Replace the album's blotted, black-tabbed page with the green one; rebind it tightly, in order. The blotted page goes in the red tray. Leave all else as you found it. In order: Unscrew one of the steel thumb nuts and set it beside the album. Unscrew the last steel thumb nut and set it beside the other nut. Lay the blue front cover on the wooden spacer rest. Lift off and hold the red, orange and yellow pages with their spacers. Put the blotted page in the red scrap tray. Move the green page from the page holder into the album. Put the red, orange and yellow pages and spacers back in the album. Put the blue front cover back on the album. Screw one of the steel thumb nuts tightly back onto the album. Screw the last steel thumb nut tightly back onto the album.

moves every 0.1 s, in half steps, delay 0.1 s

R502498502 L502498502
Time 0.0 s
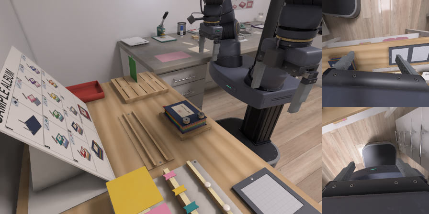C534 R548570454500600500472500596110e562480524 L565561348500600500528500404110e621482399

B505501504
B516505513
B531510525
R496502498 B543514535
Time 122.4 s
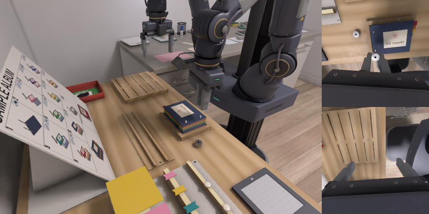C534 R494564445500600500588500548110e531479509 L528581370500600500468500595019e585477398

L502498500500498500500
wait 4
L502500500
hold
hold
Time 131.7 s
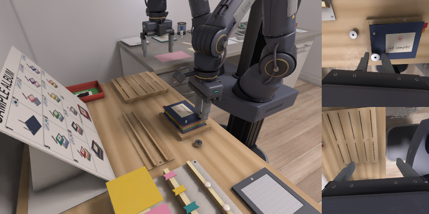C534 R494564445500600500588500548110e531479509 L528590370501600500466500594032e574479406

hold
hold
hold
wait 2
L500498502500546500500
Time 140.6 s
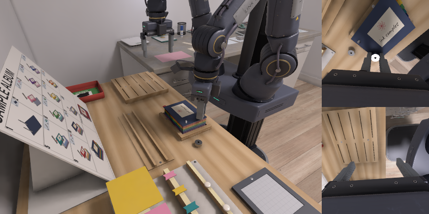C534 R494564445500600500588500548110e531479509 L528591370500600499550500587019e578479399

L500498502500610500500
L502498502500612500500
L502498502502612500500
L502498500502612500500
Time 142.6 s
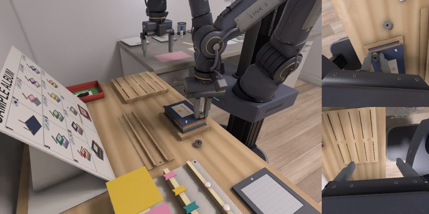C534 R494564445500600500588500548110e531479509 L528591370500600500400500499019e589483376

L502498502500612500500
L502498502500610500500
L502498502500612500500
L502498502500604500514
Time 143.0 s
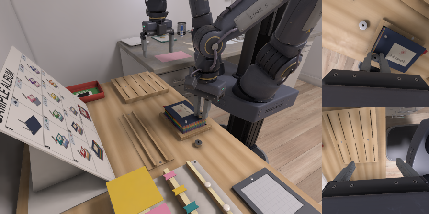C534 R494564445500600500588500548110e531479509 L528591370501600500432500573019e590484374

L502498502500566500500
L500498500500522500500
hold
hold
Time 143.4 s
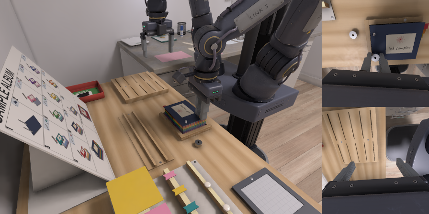C534 R494564445500600500588500548110e531479509 L528591370501600500466500594023e590485372

hold
hold
L502500502
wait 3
L502498500500454502500
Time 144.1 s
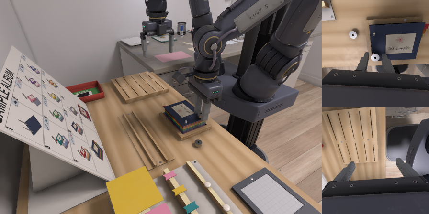C534 R494564445500600500588500548110e531479509 L528591370501600500466500594033e590485372

L502498500500408502500
L500498502500390500500
L500498502500390500500
L502498500500390500500
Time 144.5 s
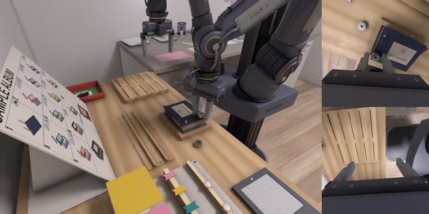C534 R494564445500600500588500548110e531479509 L528591370500600500422500563033e590484374

L502498502500388500500
L502500502500388500500
L502500502500390500500
L500498500500388500500
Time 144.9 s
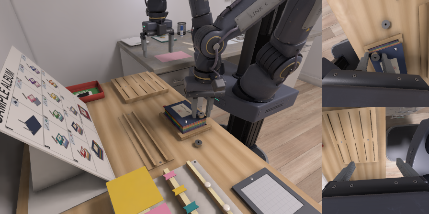C534 R494564445500600500588500548110e531479509 L528591370500600500401500484033e589483377

L500498500500388500500
L502500502500390500500
L502500502500388500500
L502498500500388500500
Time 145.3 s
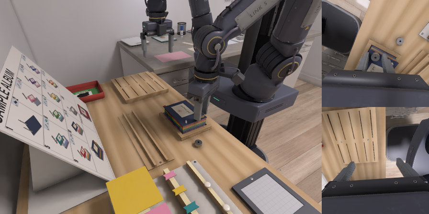C534 R494564445500600500588500548110e531479509 L528591370500600500446500416033e588482379

L502498500500388500500e490494520
L500498502500390500500
L500498502500390500500
L502500500500388500500
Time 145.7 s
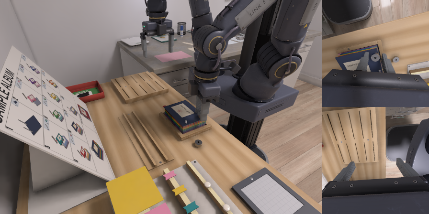C534 R494564445500600500588500548110e531479509 L528591370500600500526500403033e586481383

L502500500500386500500
L502498502500388500500
L502498500500390500500
L502498500500390500500
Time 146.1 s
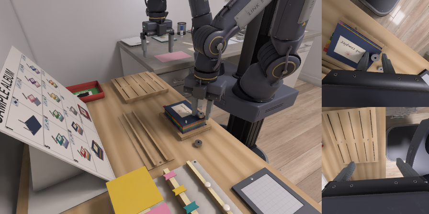C534 R494564445500600500588500548110e531479509 L528591370500600500589500455033e584480387

L500500502500388500500
L500500502500390500500
L502498500500386502500e482496534
L502498500498388500500
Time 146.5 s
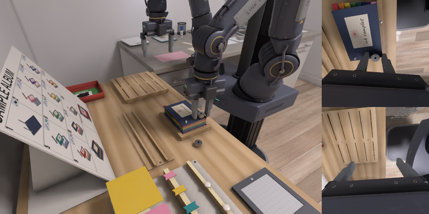C534 R494564445500600500588500548110e531479509 L528591370500600500593500536033e582479392

L502498502498388500500
L502500502500388500500
L502500500500388500500
L500498500500388500500
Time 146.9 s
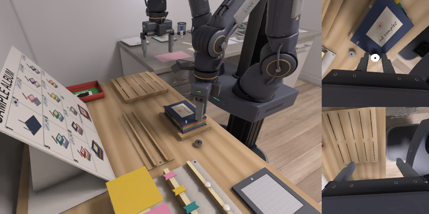C534 R494564445500600500588500548110e531478509 L528591370500600500536500593033e577479400

L500498502500394500500
L502498502500436500500e480506534
L502500500500476500500
L502500500
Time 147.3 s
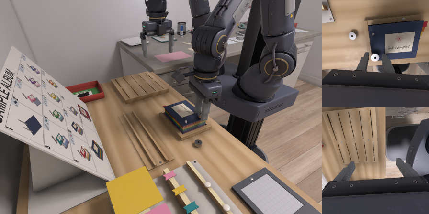C534 R494565445500600500588500548110e531479509 L528591370501600500467500595033e572480409

L502498500498502500477
hold
hold
hold
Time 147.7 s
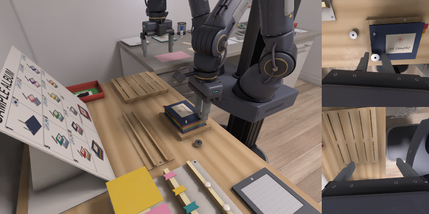C534 R494564445500600500588500548110e531479509 L528591370501600499466501594027e572480409

hold
hold
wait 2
L502500502500544500500
L502500502502590500500
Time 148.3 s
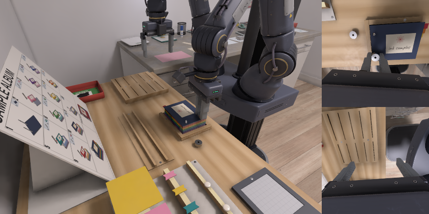C534 R494564445500600500588500548110e531479509 L528591370501600499470501595019e572480409

L502500500502606500500
L500500500500606500500
L500500500500608500500
L500500500502610500500
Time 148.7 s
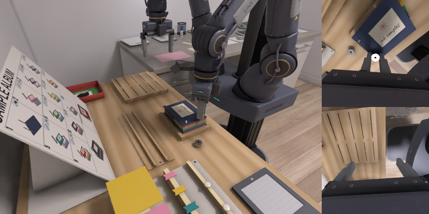C534 R494564445500600500588500548110e531479509 L528591370500600499547500588019e577479401

L500500502502608500500
L500500502500610500500
L500500502500608500500
L502500502502610500500
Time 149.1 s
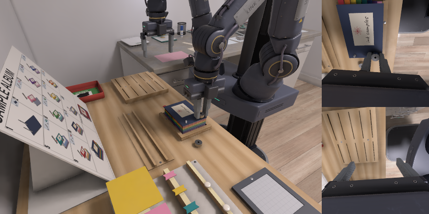C534 R494564445500600500588500548110e531479509 L528591370500600499596500527019e581479393

L502500502502608500500
L502500502500606500500
L502500502500610500500
L502500502500610500500
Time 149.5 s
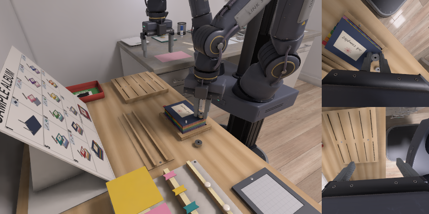C534 R494564445500600500588500548110e531479509 L528591370500600499586500449019e584480388

L500500502500610500500
L502500502500608500500
L502500502500608500500
L502500502500610500500
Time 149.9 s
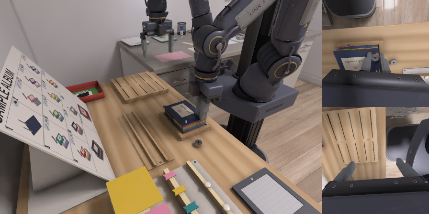C534 R494564445500600500588500548110e531479509 L528591370499600500522500402019e586481383

L502500502500610500500
L502500500500608500500
L500500500500608500500
L500500500500608500500
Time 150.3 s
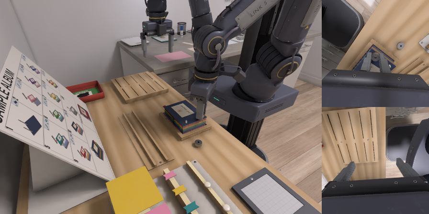C534 R494564445500600500588500548110e531479509 L528591370500600501444500417019e588482380

L500500500500608500500
L502500500500610500500
L502500502500606500500
L502500500500610500500
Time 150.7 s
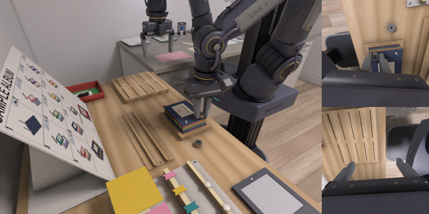C534 R494564445500600500588500548110e531479509 L528591370500600501402500483019e589483377

L502500500500610500500
L502500500500608500500
L500500502500608500500
L500500502500602500500e500502496
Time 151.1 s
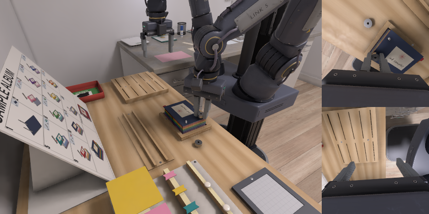C534 R494564445500600500588500548110e531479509 L528591370501600500420500560019e590484374

L500500502500580500500
L500500500500554500500
L502500500500544502500
L502500502500540502500
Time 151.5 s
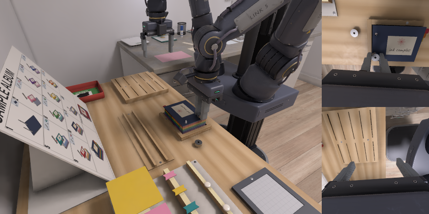C534 R494564445500600500588500548110e531479509 L528591370501600500462500592019e590485373

L502500502500536500500
L502500502500534500500e504510478
L500500502500528500500e510518466
L500500502500516500500
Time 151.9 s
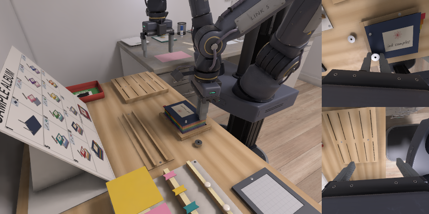C534 R494564445500600500588500548110e531479509 L529591370500600500486500599020e591485371

hold
hold
hold
L500500504500502500513
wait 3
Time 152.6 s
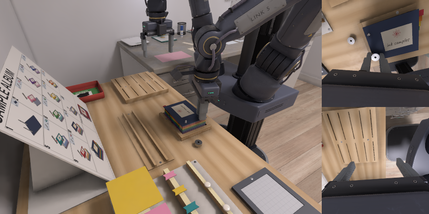C534 R494564445500600500588500548110e531479509 L528591369501600500490501600020e592487368

hold
hold
L502498500
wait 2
L502496500
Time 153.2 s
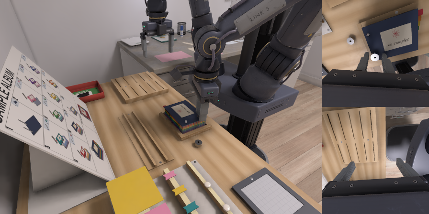C534 R494564445500600500588500548110e531479509 L528591370501600500491500600033e592487368

L500494500500496500500
L500488502500478500500
L502484502500454500500
L502480500500428500500
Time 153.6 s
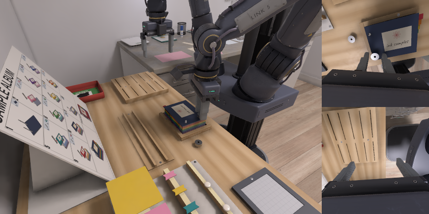C534 R494564445500600500588500548110e531479509 L528589370501600500479500598033e592487369

L500478498500408500507
L500478494500396500500
L500484490500394500500
L498492484498394500500
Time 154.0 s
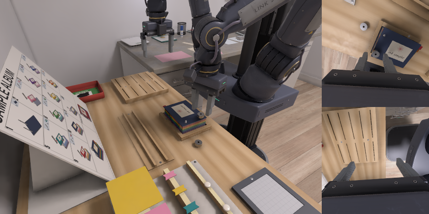C534 R494564445500600500588500548110e531479509 L528585369501600501422500562040e594485372

L496498480500396500500
L496504476500394500500
L494506474500396500500
L494508470500396500500
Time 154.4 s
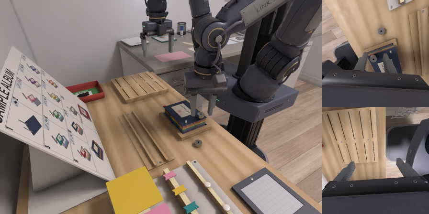C534 R494564445500600500588500548110e531479509 L527585364500600501401500488040e593484373

L494510466500398500500
L494510464498394500500
L492510466498394500500
L494508470500394500500
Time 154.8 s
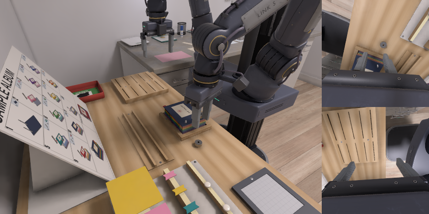C534 R494564445500600500588500548110e531479509 L525588356500600500437500422040e589485373

L496506472500394500500
L496506480500396500500
L496504484500400500500
L498502490500418500500
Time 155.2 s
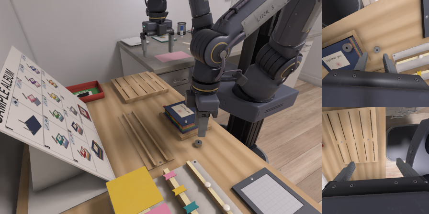C534 R494564445500600500588500548110e531479509 L524589351500600501512501401040e585486373

L500500494500442500500
L502498498498468500500
L502498500498488500500
hold
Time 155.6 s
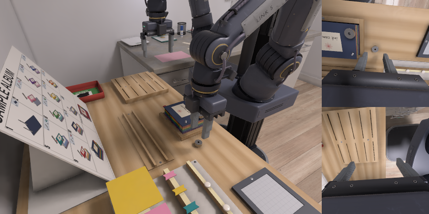C534 R494564445500600500588500548110e531479509 L524590350500600500547500412040e583485374

hold
L502512502500502500496
L502526502
L502544502
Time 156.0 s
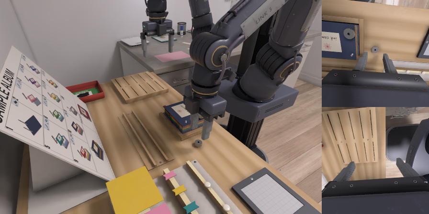C534 R494564445500600500588500548110e531479509 L524592350500600500547500412040e582486374

L502554502
L502546502
L502528502
L502514502
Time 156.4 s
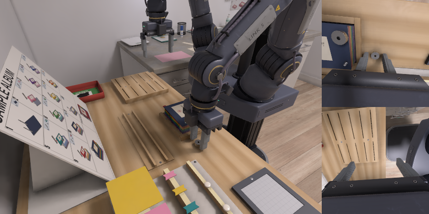C534 R494564445500600500588500548110e531479509 L524601350500600500547500412036e577488372

L502504502
hold
L502498502500500502474
hold
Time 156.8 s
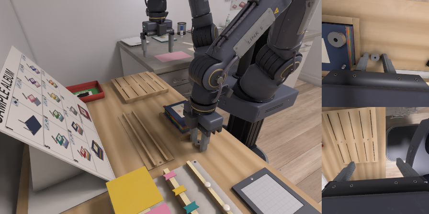C534 R494564445500600500588500548110e531479509 L524603350500600500547500412036e576489371

hold
hold
hold
hold
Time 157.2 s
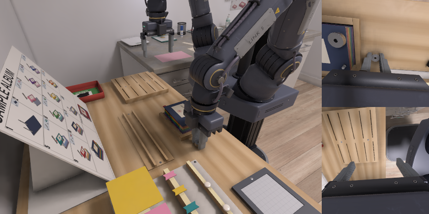C534 R494564445500600500588500548110e531479509 L524603350499600500547500412019e576489371

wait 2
L500494500
L500490500500496500500
L500484502500478500500
L502478502500458500500
L502470502500432500500
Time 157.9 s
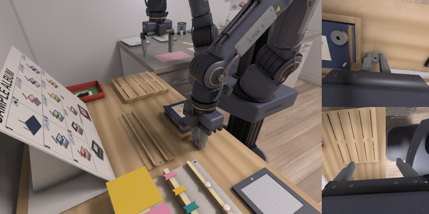C534 R494564445500600500588500548110e531479509 L524601350499600500552500415019e577488372

L502464500500410500500
L500458500500402500500
L500454502500400500500
L500452504500400500500
